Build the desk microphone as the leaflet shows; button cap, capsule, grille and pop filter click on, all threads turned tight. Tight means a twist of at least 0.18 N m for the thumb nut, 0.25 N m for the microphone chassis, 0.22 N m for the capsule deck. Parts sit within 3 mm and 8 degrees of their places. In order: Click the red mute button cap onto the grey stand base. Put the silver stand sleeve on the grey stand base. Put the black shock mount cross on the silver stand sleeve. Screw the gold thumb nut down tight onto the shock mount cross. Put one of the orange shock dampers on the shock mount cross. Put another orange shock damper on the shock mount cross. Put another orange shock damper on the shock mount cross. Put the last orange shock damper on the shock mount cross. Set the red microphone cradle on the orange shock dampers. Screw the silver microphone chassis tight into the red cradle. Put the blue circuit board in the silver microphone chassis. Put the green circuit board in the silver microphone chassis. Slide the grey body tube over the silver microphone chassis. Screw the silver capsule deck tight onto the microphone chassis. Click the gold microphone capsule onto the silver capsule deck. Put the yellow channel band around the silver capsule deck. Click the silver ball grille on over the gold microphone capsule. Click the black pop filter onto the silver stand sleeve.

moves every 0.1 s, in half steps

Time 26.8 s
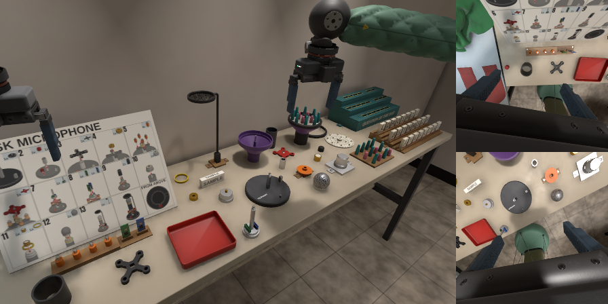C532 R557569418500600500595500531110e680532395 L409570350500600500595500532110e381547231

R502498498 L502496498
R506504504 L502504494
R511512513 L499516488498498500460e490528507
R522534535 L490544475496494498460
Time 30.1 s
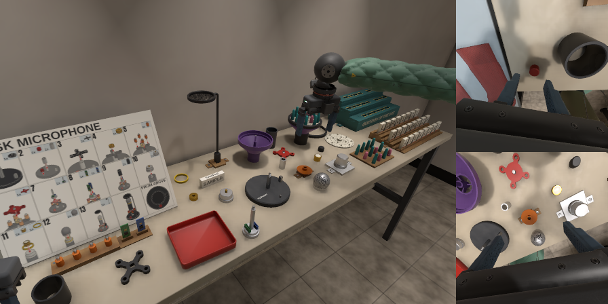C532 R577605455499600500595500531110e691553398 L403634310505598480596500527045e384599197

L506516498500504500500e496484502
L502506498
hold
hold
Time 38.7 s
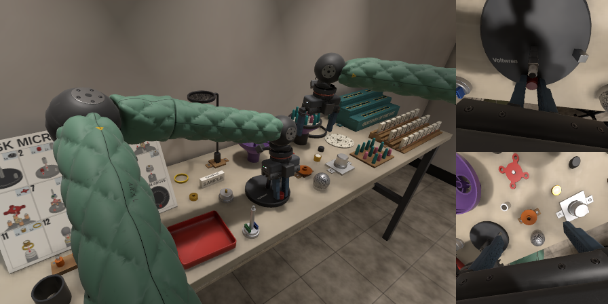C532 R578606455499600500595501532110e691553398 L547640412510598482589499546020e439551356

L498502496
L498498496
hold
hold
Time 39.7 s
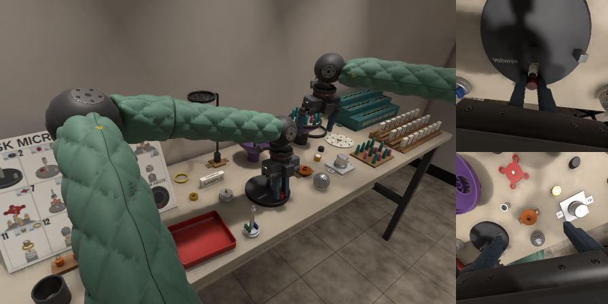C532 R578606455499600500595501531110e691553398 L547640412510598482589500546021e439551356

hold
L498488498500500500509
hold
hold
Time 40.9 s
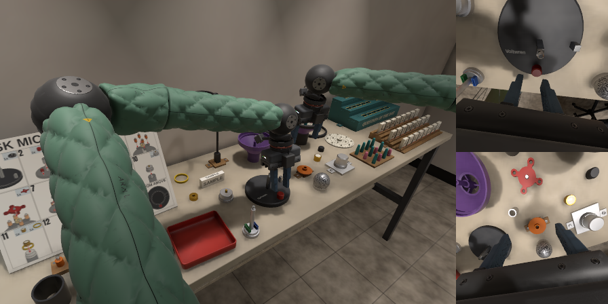C532 R568616457496600508591500542072e686556401 L544628410509598483589500546033e436544351

R423586511521470511473 L408422435506500504500e421464423
R446558505514480507500 L391450424508500504500e410478411
R472532502508490504500 L385476419508500506500e406492406
R490510501 L383492417508500506500e408504401
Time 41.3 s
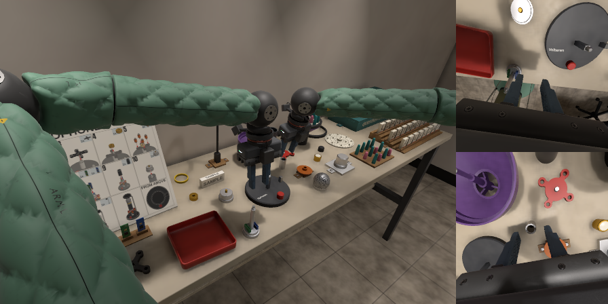C532 R557630458490598517583499555045e681562405 L523617395506599489589499546033e417537331

L383498417508500506500e409512395
R500496498500500502500 L385500419508500506500e415518389
L385500421508500506500e419524383
L393500424508500506500e427528386
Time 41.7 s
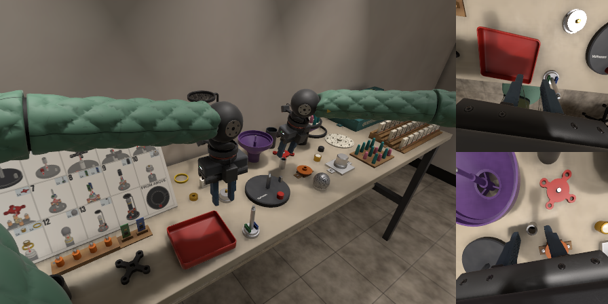C532 R556630458488598517583500556045e681563405 L498617378503600496589499546033e398539305

L408498435506500506500e442530401
L441498459504500504500e466522438
L473500482
L492498494500500502500
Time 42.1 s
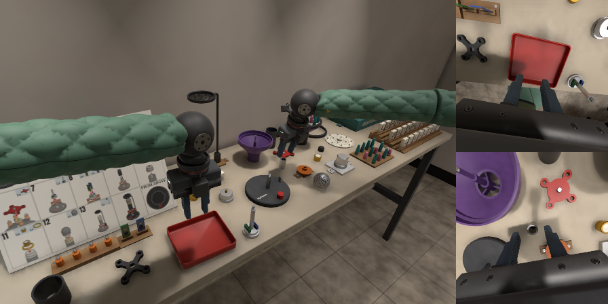C532 R556630458488598517583500556045e681563405 L484617368501600500589499546033e389543288

hold
hold
hold
hold
hold
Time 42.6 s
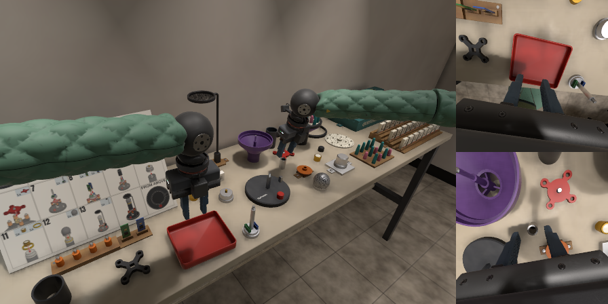C532 R556630458488598517583500556045e681563405 L484617368500600500589500546033e389543288

L504498500
hold
hold
hold
R502502498
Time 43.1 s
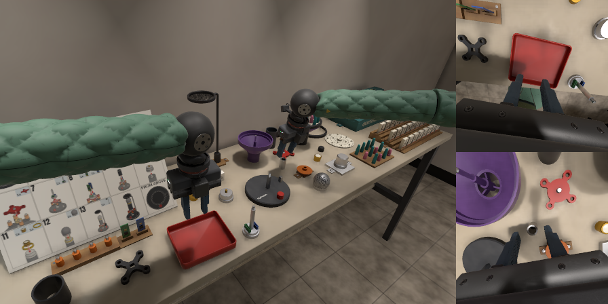C532 R556630458488598517583500556045e681563405 L485617369500600500589500546033e389543288

R502510496
R502524496
R500536498
R500540498
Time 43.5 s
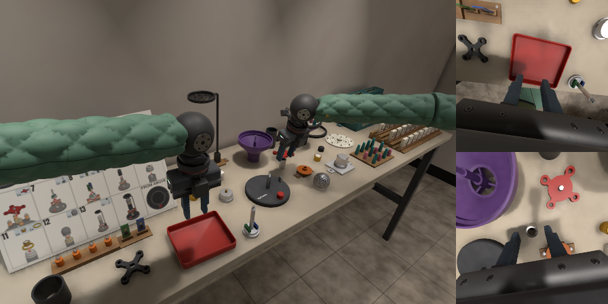C532 R556635458488598517583500556045e681565406 L485617368500600500589500546033e389543288

R500532498e487514509
R502516498
L502496498
R502498498
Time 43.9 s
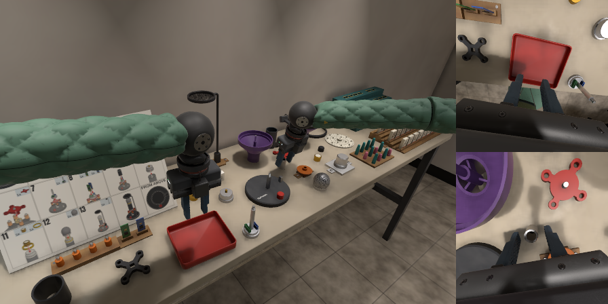C532 R556640458488598517583500556045e681566406 L485617369500600500589500546033e389543288

R500498498500500500460
R500498500500500500460
R500498498500500500460
R502496498500500500476
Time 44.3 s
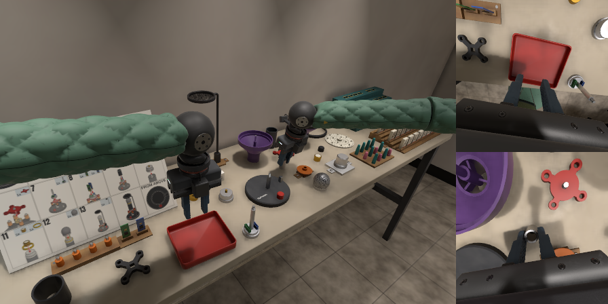C532 R556640458488598517583500556022e681567406 L485617369500600500589500546033e389543288

hold
hold
R500498498
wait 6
R500498498
hold
hold
R500486498
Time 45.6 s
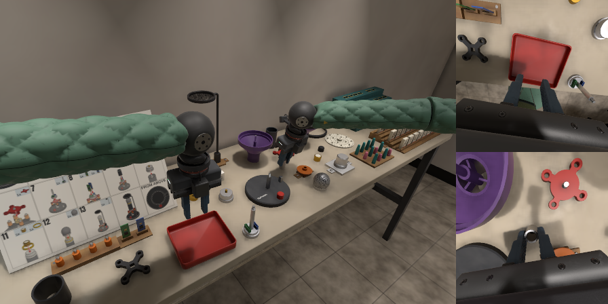C532 R556640458489598517583500556022e680567406 L485617369500600500589500546033e389543288

R498470494
R487438477502498500500
R475414451
R457406418502496500500e476456501
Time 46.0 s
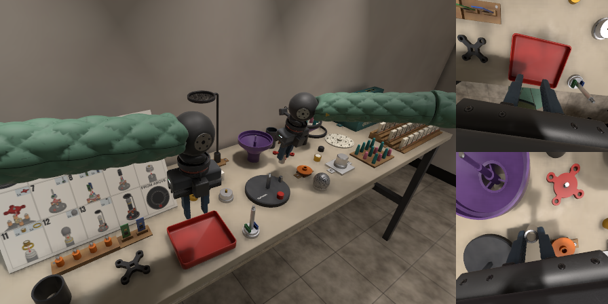C532 R553629453488598518583500556022e680562406 L485617369500600500589500546033e389543288

R441420393502494502500e468454504
R433448382502494502500e459466511
R439478387502494502500e455482515
R457496418500496502500e463496514
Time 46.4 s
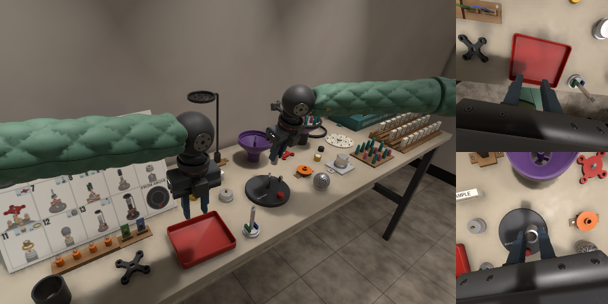C532 R541618430487597520580499560022e673553406 L484617368500600500589500546033e389543288

R475498453e475498510
R491498479
R500498492500498500500
hold
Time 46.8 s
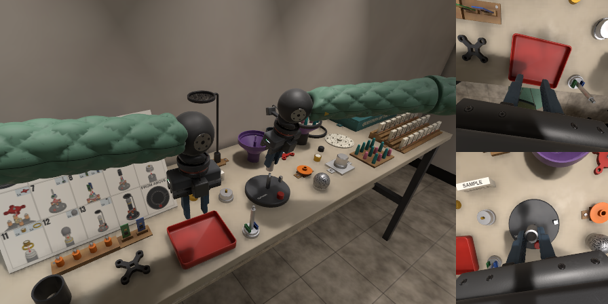C532 R537618424486597519580500560022e671552407 L485617369500600500589500546033e389543289

R502498498
hold
R502500498500500502500
R502506498
R502518500
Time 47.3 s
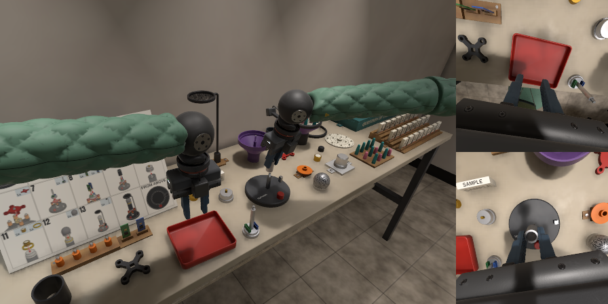C532 R537619424485597519579500561022e671553407 L484617369500600500589500546033e389543288

R502530500
R502538500
R502540498
R502542498
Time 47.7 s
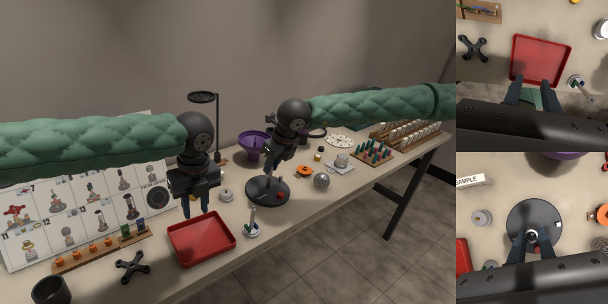C532 R537624424485597520579500561022e671556408 L485617368500600500589500546033e389543289

R504558498
R502558500500500500500e489530511
R502542502e490516507
R500536502e489520509
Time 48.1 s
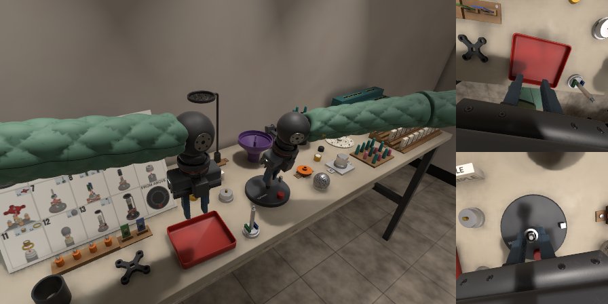C532 R538634423485597521579499561022e671560409 L485617368500600500589500546033e389543289

R500520504
hold
hold
hold
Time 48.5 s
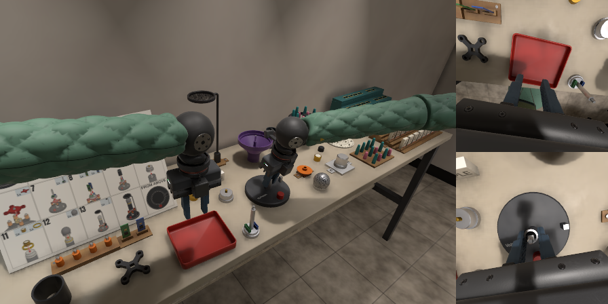C532 R538637423485597520579500561021e670561409 L485617369500600500589500546033e389542289

hold
R500498504500502500512
hold
hold
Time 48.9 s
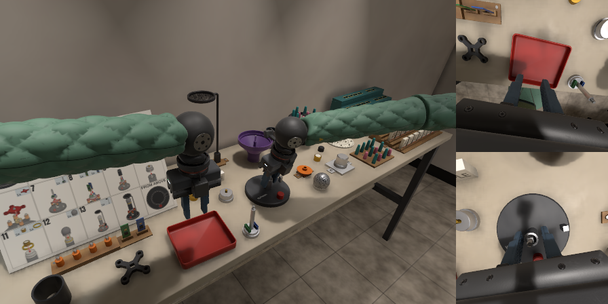C532 R537637424485597519580500561033e670561410 L484617369500600500589500546033e389542289

hold
R502488496 L498500494
R502480496 L487506489
R502456500 L461520478500496500519
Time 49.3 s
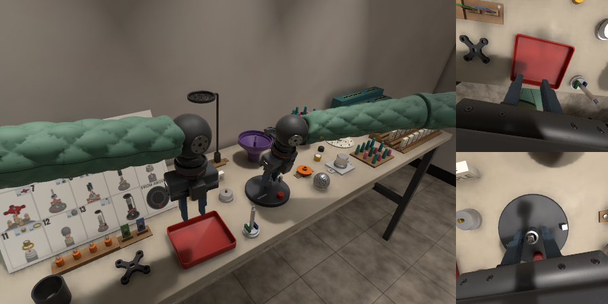C532 R538635424485597520580500561033e670561409 L482619367500600500589500546033e388543287

R504426506 L428538464500494500500
R514404529498504498500e505464490 L403554450500492500500e456566404
R528402562494508494500e507466488 L390560443500492500500e457572388
R544422596490514493500e506480492 L392558444500492500500e465570388
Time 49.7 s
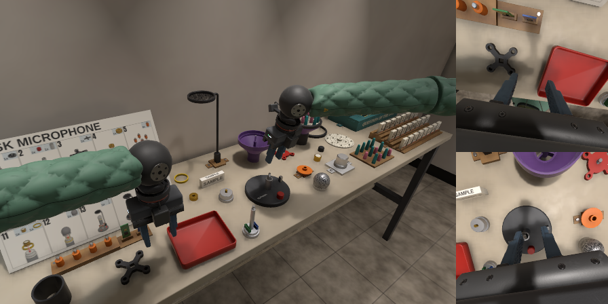C532 R541616433488598517582500557033e673553407 L461630357501600500586499551052e380556267

R553456617488516493500 L403554450500492502500e474566397
R560484627488518493500 L430540464500494502500e486550429
R562496628486518493500 L461522478e494528462
R558500623486518493500 L485504491
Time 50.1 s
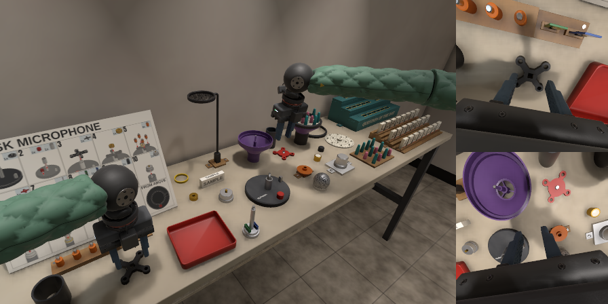C532 R553612460495600507589501546033e674554406 L448638350500600500584500554052e376567249

R556500623488518493500
R548504605490514493500
R537516578494510494500
R521524545498506498500
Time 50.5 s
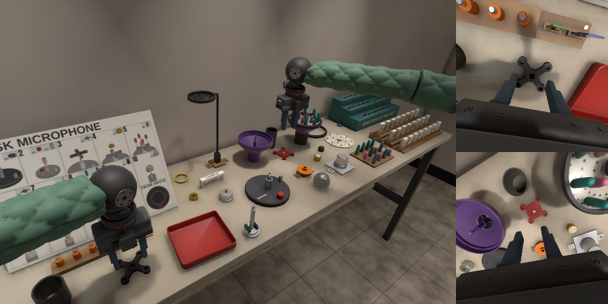C532 R562615480500600500593500538033e668557409 L448638350500600500584500554052e376567247

R511520519500504498500e481512509
R504512502e484506507
Re484506507
R502500498 L502498500
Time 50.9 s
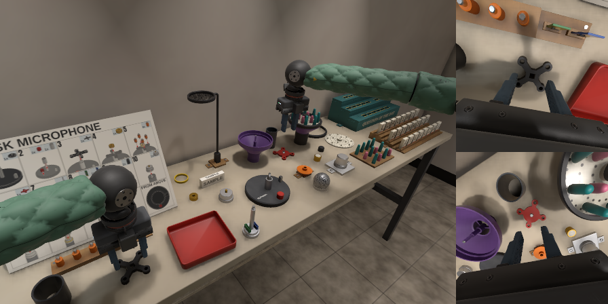C532 R562618481500600500593500537033e667558410 L448638350500600500584500554052e376567247

hold
hold
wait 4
R504498500 L502502500500498500500
L500508500
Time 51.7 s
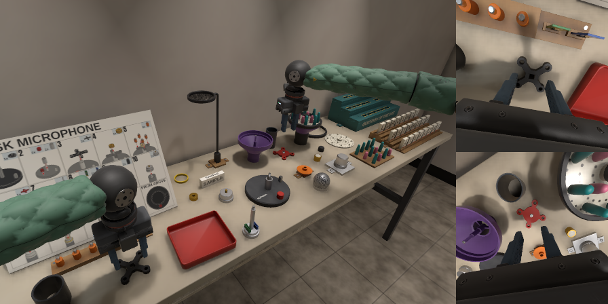C532 R562618482500600500593500537033e667558410 L448638350500600500584500555052e376567248

L500520498
L502530498
L504528498
L502514500
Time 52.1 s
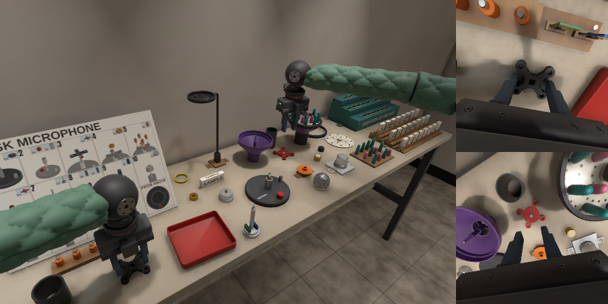C532 R562618482500600500593500537033e667558410 L448644350500600500584500555052e376569249

L502504500
hold
hold
L502496498500500500460
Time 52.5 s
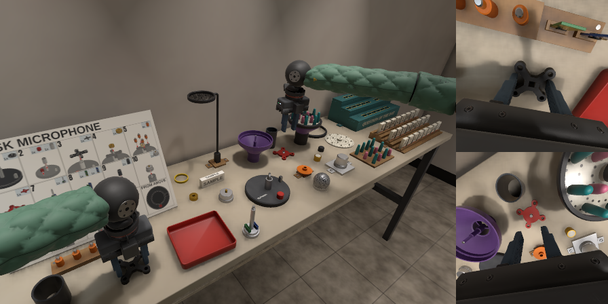C532 R562618482500600500593500537033e667558410 L448645350500600500584500555052e376569249

L502496498500500500460
L502498498500500500460
L502498498500500500464
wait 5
L502486500
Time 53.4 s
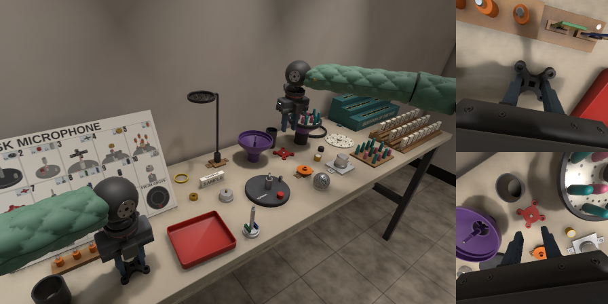C532 R562618482500600500593500537033e667558410 L448645350500600500584500555035e376570249

L506470502
L523440515e506464534
L544412533500498502500
L574396558
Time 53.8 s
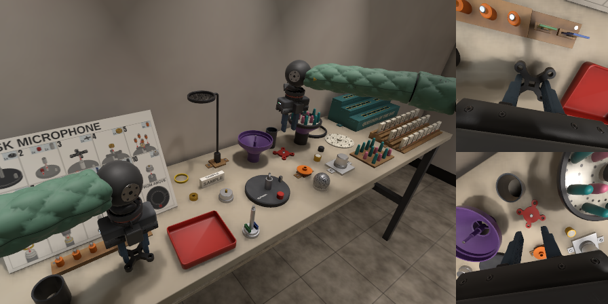C532 R562618481500600500593500537033e668558410 L451637353500600500583500555035e377563254

L599398576500498500500e538414636
L609428584e549418647
L611456583500498500500e555434647
L611480585e565448650
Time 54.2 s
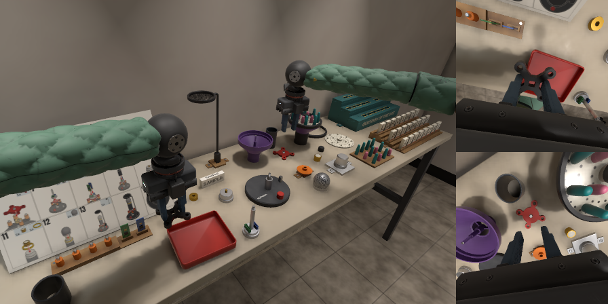C532 R562618482500600500593500537033e667558410 L474619371500600499582501557035e386546282

L611492585502498498500e573460646
L609498586502496498500e577472640
L609498586e582482635
L609498586502498500500e588488629
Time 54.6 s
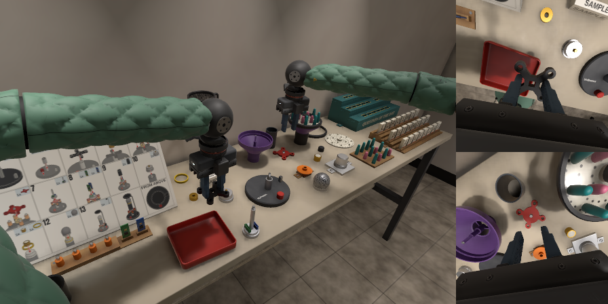C532 R563618482500600500593500537033e667558410 L497618390500600499581500558035e402537311

L611500585502498500500e594494625
L612498587e597498618
R500496496 L607498586502498498500e599504608
L607498586502496498500e602508602
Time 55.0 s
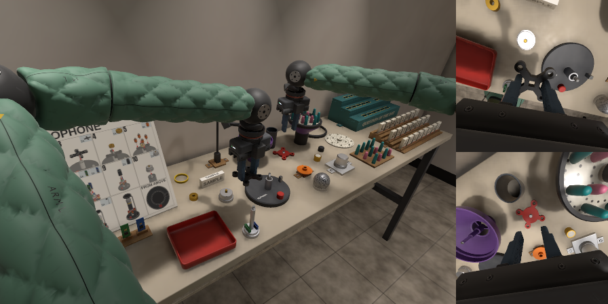C532 R563618482500600500593500537033e668558410 L521618409500600499581500559035e422535335

L597500578e596516590
L576512560e579524573
L546524537
L517524519
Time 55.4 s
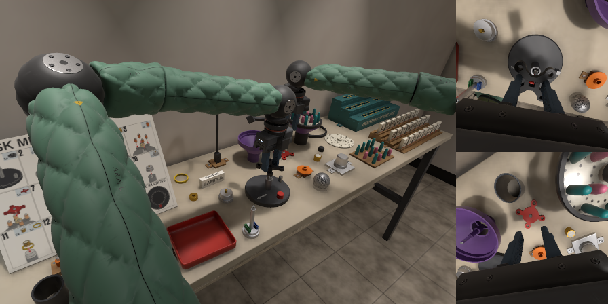C532 R563618482500600500593500537033e668558410 L538621422500600499580500560035e438536349

L502514506
hold
hold
hold
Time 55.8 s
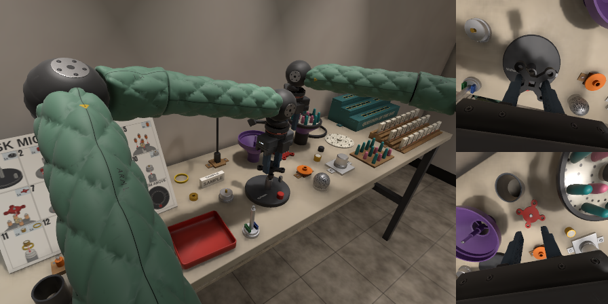C532 R563618481500600500593500537033e668558409 L538623423501600500580499560035e439538350

hold
hold
hold
L496498496
L496496496
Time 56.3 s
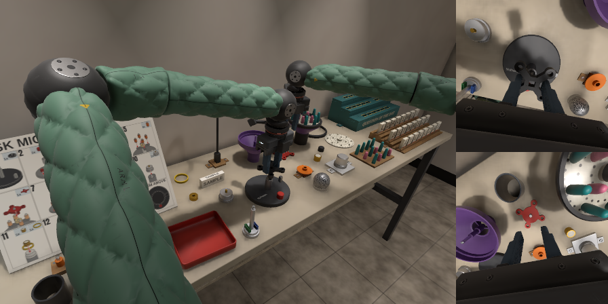C532 R563618482500600500593500537033e668558410 L538623423501600500580500560035e438538350

L496496496
hold
hold
hold
L500500498
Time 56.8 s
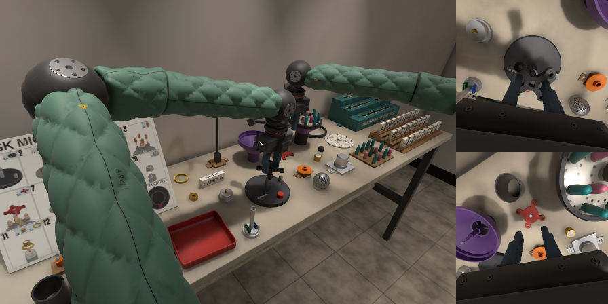C532 R563618482500600500593500537033e668558409 L538623423501600500580500560035e438538350

L500504498
L500514498
L498520498
L498526498
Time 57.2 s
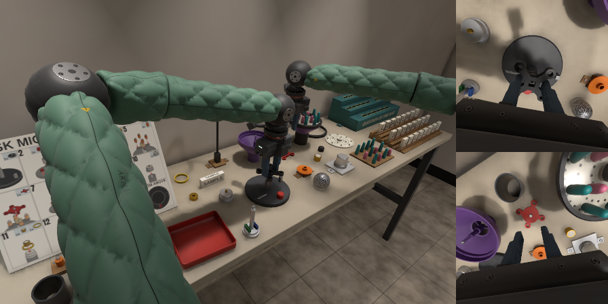C532 R563618482500600500593500537033e668558409 L538626423501600500580500560035e438540351

L500526498
L500522498
L500514498e509514511
L500506498
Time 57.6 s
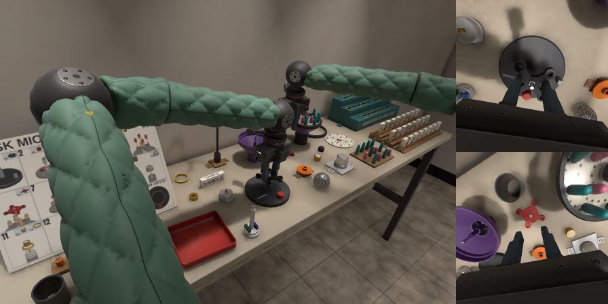C532 R563618482500600500593500537033e668558409 L538631423501600500580500560035e438542352

L500500496
hold
hold
L498500498500500500511
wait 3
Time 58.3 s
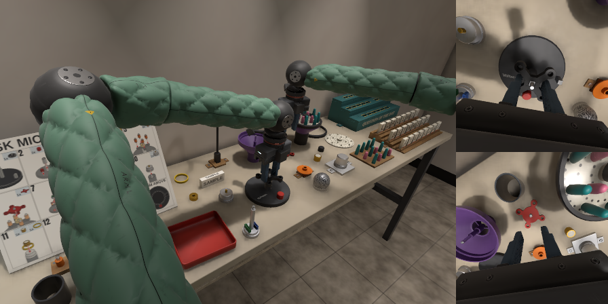C532 R563618482500600500593500537033e668558410 L538631423501600500580500560035e439541352

hold
hold
L500496496
L500484496
